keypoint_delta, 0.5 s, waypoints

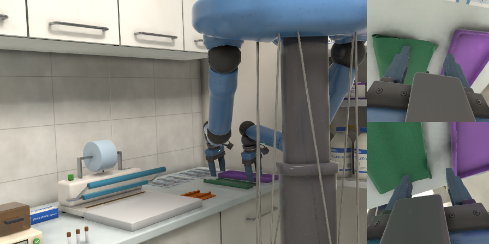R 311 376 1902, 14 98 14, 66 -20 72, 64. L 156 374 2044, 13 98 14, 67 -19 72, 64. Base. Camera 418, 0 6 100, 100 4 0

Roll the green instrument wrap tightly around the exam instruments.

R471499463469490466471521469 L465499470470519468468488466 B500500500
